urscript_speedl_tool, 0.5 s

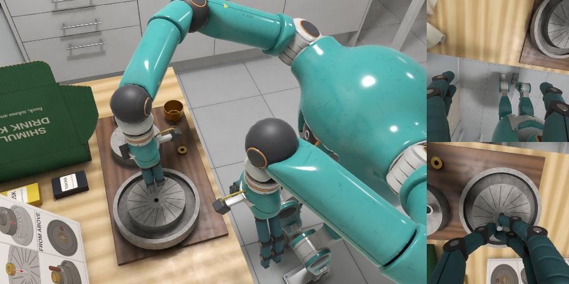R -114 734 487, 8 100 -2, 43 -5 -90, 0, tips 0 -10 145, 12 8 147, -12 1 145. L 94 641 330, 0 100 0, -40 0 91, 126, tips 0 75 145, 12 -74 147, -12 -74 147. Base. Camera 877, 3 77 63, 100 -4 0

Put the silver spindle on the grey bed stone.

speedl(in_tool([-0.012, 0.016, 0.018, 0.00, 0.00, 0.00]), a=5) # right
rq_move(255) # right
set_thumb([0.000, 0.000, 0.000]) # right
set_index([0.000, 0.000, 0.000]) # right
set_middle([0.000, 0.000, 0.000]) # right
speedl(in_tool([0.000, 0.000, 0.000, 0.00, 0.00, 0.00]), a=5) # left
rq_move(0) # left
set_thumb([0.000, 0.000, 0.000]) # left
set_index([0.000, 0.000, 0.000]) # left
set_middle([0.000, 0.000, 0.000]) # left
set_base([0.000, 0.000, 0.000])
